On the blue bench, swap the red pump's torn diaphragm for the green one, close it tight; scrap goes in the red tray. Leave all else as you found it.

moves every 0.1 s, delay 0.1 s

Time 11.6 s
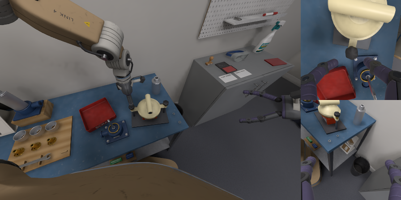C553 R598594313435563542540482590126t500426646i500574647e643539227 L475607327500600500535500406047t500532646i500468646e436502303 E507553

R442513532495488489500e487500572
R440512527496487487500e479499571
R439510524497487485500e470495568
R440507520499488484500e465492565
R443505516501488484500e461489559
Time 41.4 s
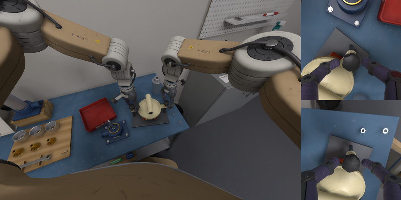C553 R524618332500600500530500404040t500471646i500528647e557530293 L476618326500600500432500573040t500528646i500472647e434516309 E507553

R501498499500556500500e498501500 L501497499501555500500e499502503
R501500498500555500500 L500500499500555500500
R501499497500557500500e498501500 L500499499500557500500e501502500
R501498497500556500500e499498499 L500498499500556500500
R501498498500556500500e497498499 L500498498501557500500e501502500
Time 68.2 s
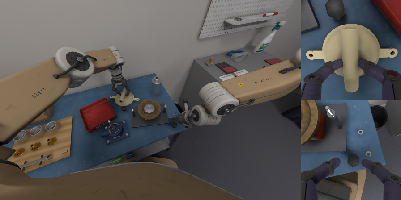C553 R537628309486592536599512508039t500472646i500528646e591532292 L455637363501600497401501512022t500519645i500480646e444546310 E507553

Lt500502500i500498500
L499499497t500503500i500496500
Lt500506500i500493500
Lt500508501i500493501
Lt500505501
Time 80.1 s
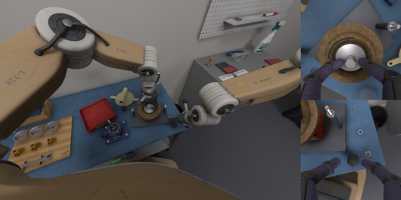C553 R537628309486592536599512508039t500472646i500528646e591532292 L500624330500600500425500566026t500522646i500479647e457526307 E507553

L499499499500556500500e501501500
L500499499500557500500e503503499
L499499499500556500500e501503500
L499498499500555500500e501501500
L499498499500556500500e501502500
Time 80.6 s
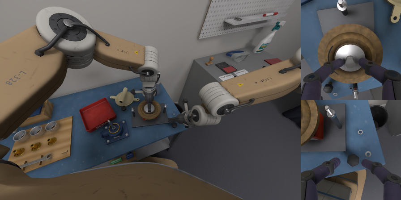C553 R537628309486592536599512508039t500472646i500528646e591532292 L500624329500600500506500600026t500522646i500479647e457526306 E507553

L499499498500556500500e501502500
L499499498500556500500e501502500
L499498499501556500500e501502500
L500499499500556500500
L499499499500557500500e502499499
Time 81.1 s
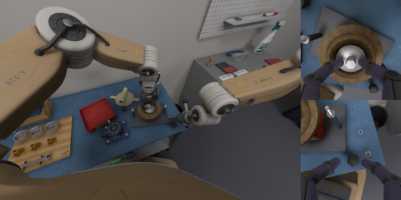C553 R537628309486592536599512508039t500472646i500528646e591532292 L500624329500600500587500549026t500522646i500479647e457526306 E507553

L499499499500556499500e500503500
L499498499500556499500e498502501
L499498499500557500500e501501500
L499499498500557500500
L499499499500544500500e502498499
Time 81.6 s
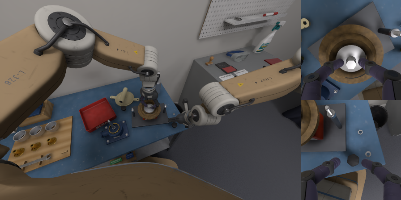C553 R537628309486592536599512508039t500472646i500528646e591532292 L500624329500600500582500443026t500522646i500479647e458525306 E507553

L499498499500523500500
L499499499
hold
Lt500490500i500505500
hold
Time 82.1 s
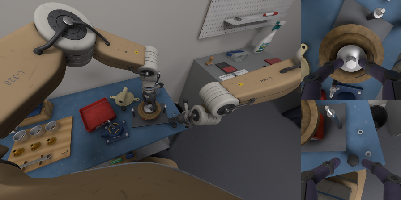C553 R537628309486592536599512508039t500472646i500528646e591532292 L500624329500600500562500421026t500522646i500479647e458524306 E507553

Lt500495500i500505500
Lt500501500i500505500
Li500505500
Lt500485494i500517492
Lt500472486i500533481
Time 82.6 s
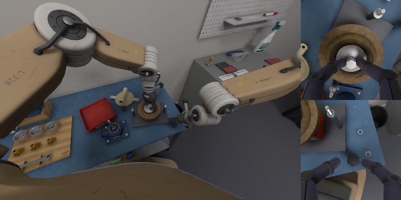C553 R537628309486592536599512508039t500472646i500528646e591532292 L500624330500600500562500421014t500517647i500486647e458524306 E507553

Lt500466480i500541471
Lt500469481i500539473
Lt500470483i500538475
Lt500471484i500537476
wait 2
L499498499500478500500
L499498499500455500500t500472485i500536477
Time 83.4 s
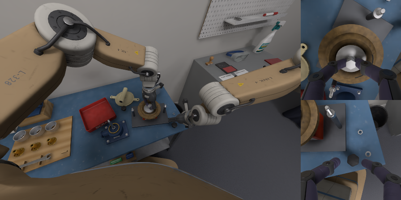C553 R537628309486592536599512508039t500472646i500528646e591532292 L500624329500600500564500423010t500514646i500487646e458525306 E507553

L499498499501444500500
L499498499501444500500
L499498499500444500500
L499498499500443499500
L499498499500443500500
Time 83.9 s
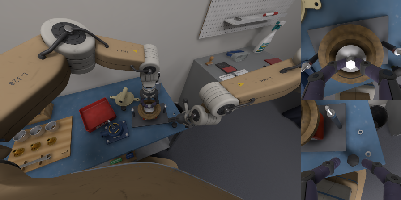C553 R537628309486592536599512508039t500472646i500528646e591532292 L500624329500600500599500510010t500514646i500487646e456530308 E507553

L499498499500443500500e500508500
L500498499500444500500t500473485i500535478e502501498
L500498499500443500500e502500498
L500498499500444500500i500536478e502502499
L500498499500444500500i500537477e502501499
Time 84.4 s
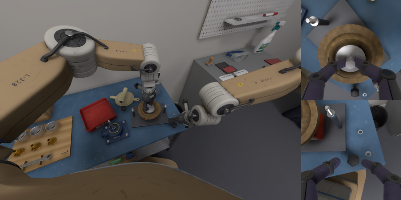C553 R537628309486592536599512508039t500472646i500528646e591532292 L500624329500600500534500594010t500513645i500486646e455534308 E507553

L500498499500443500500t500473485e502500499
L500498499501444500500e502500500
L500498499501443500500e502498499
L500498499500444500500
L500498500500443500500e503502499
